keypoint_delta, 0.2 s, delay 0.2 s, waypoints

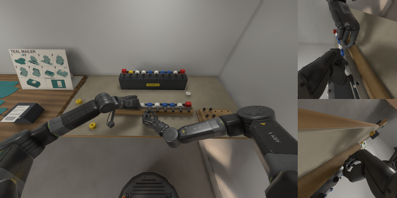R 7 523 379, -3 6 100, -91 40 -6, 6, tips 15 35 124, 23 57 125, 6 56 125, -10 43 56, -22 42 51. L -90 512 422, 0 76 65, -100 0 0, 17, tips 14 -23 124, 15 -67 125, 7 -45 62, -10 -43 56, -22 -42 51. Base. Head 0 45. Camera 586, 0 73 68, 100 0 0

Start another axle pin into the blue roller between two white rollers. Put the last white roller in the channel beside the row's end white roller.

R500500505496502500506497500t500516494i498491497m499493496r500499500l500500500 L500500501515500500486500500t501481495i503518494m500500501r500501500l501500500 B500501500 E499498
